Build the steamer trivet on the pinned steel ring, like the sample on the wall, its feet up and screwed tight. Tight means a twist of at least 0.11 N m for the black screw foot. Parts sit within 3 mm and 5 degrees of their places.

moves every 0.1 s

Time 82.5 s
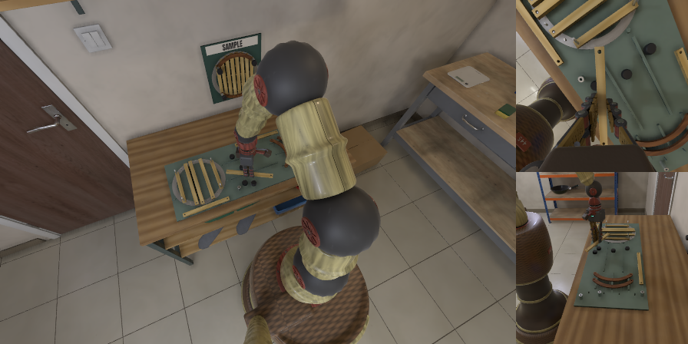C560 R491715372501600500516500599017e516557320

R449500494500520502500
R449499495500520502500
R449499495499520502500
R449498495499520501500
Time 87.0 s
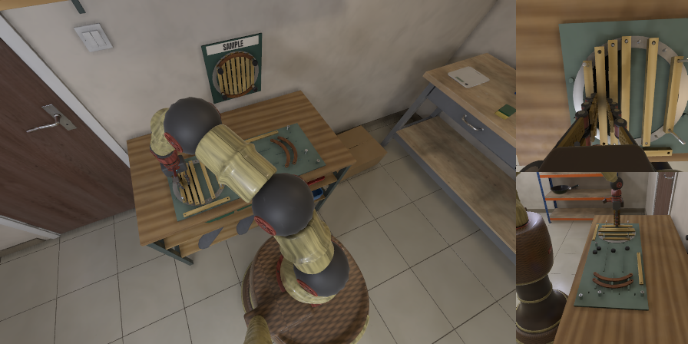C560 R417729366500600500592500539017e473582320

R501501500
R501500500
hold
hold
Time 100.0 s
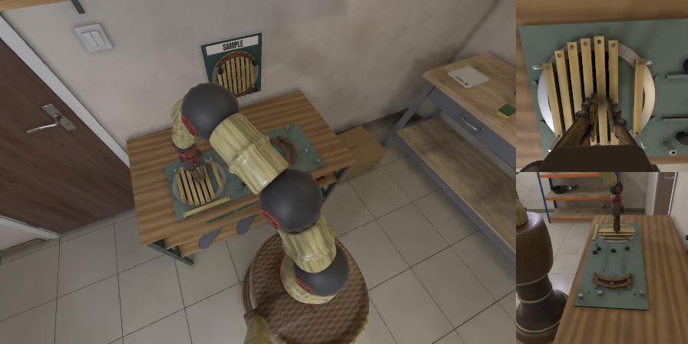C560 R434730374500600500592500539017e481579325

R501498500500500500510
R501498500500500500506
hold
hold
hold
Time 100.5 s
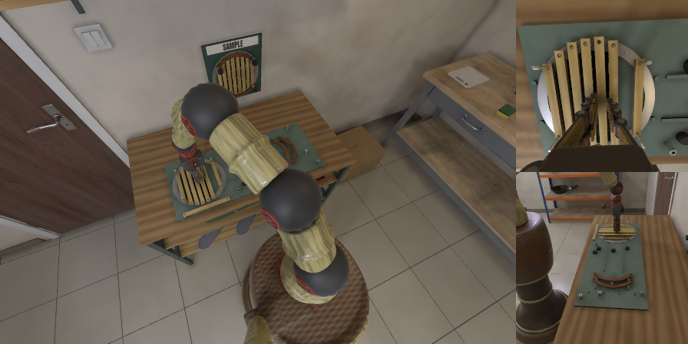C560 R434730374500600500592500539020e481579326

R502498499
hold
hold
hold
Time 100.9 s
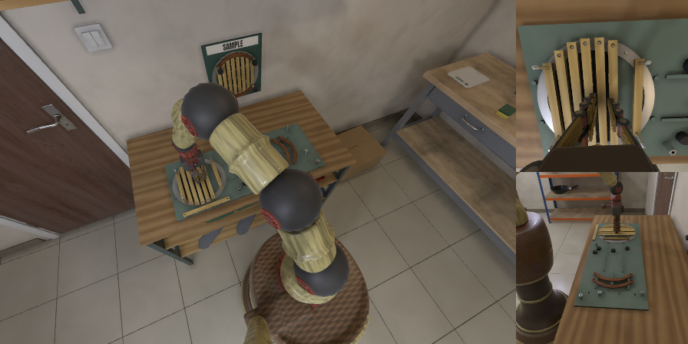C560 R434729374500600500592500539023e481579325

R501489499
R501478498
R501470493500498500500
R503470487500494500500
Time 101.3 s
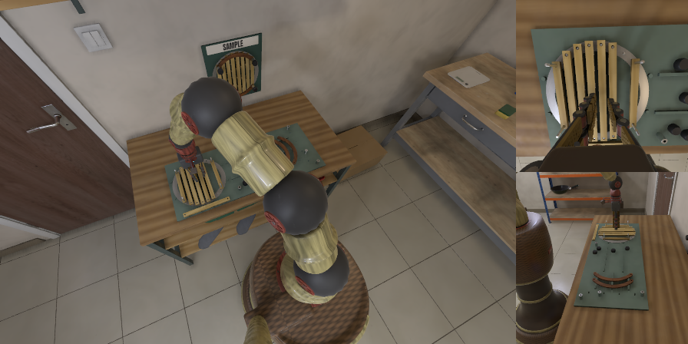C560 R434721372500600500591500541023e483574322

R503478486500488500500
R502487488500484500500
R502494489499482500500
R502495489500482500500
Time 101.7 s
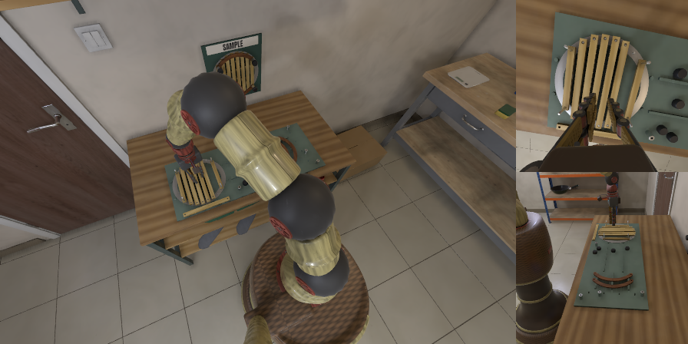C560 R435716367500600500579500561023e485568318

R503497487500482499500
R503496485500481500500
R503497485500481500500
R504498484500482500500
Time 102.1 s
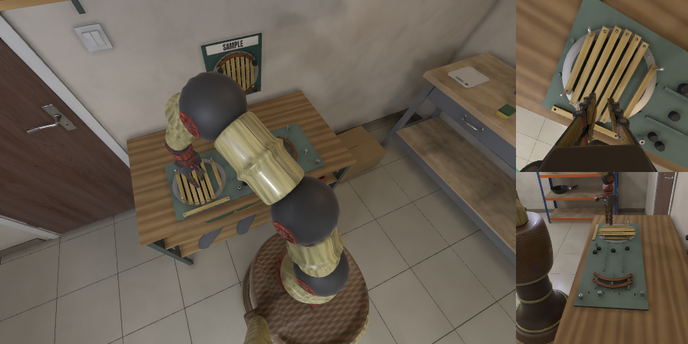C560 R435716361500600501560500580023e486566315

R503498484500482500500
R503498484500481500500
R503499484500481500500
R503498484500482500500
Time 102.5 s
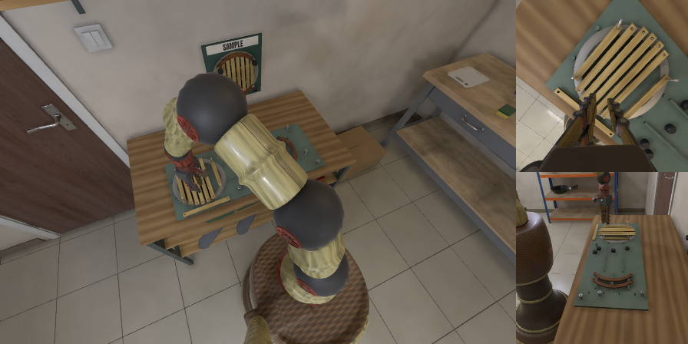C560 R436716355500600501535499593023e486564312

R503498484500482500500
R503499484500482500500
R503499484500482500500
R503498484499482499500
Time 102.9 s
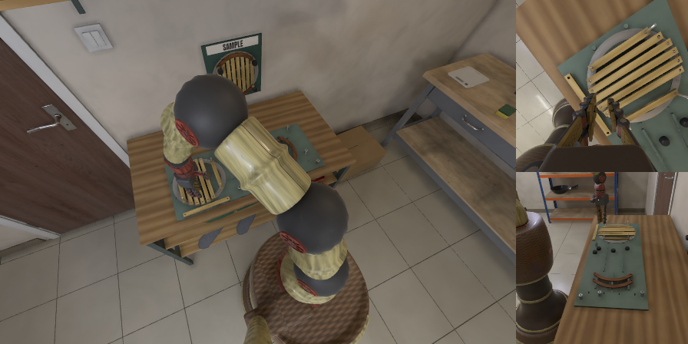C560 R437716348500600501509499600023e486562308

R503498484499481500500
R503498484500481500500
R504499484500482500500
R502498485500482500500
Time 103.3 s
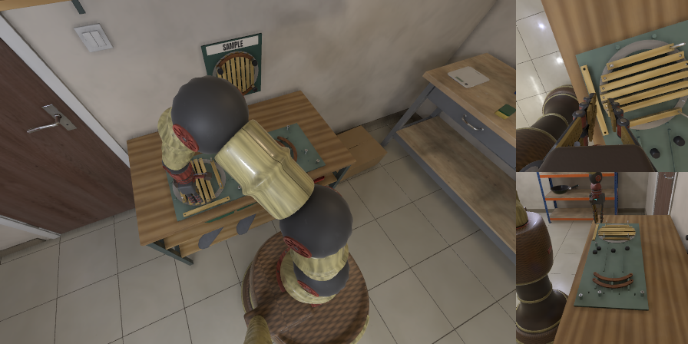C560 R438716342500600500482500598023e487561305

R503499485500483500500
R502500488500485500500
R502504491500489500500
R502507494500494500500
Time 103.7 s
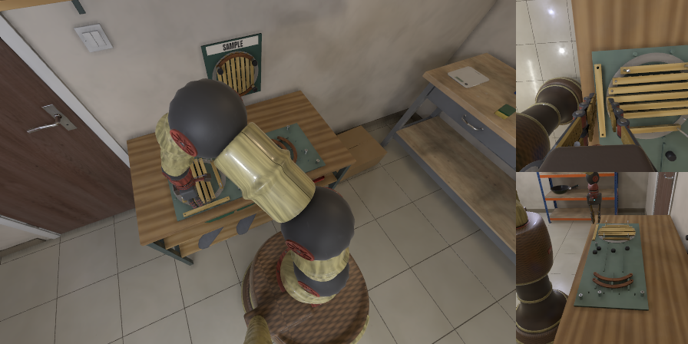C560 R438717337500600500463500593023e486560303

R502505497
hold
hold
R502498499
hold
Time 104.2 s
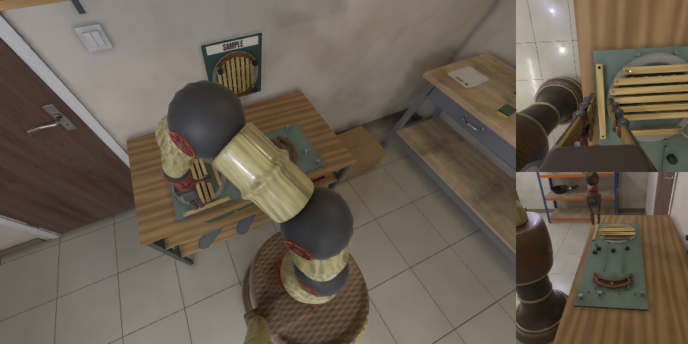C560 R438718337500600500462500593023e486561303

hold
hold
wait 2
R501491500
R504484501
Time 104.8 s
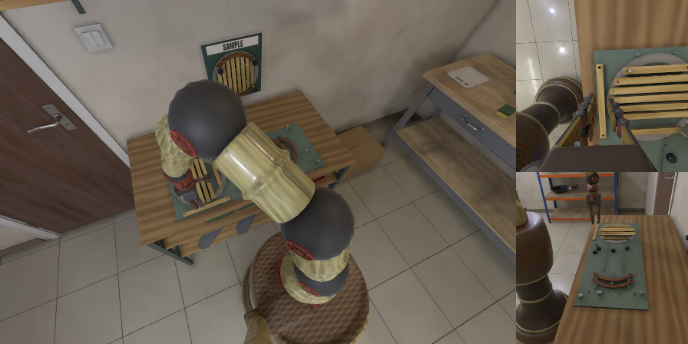C560 R438716337500600500462500593023e486561303

R516485504
R529493508
R534501511
R533506511
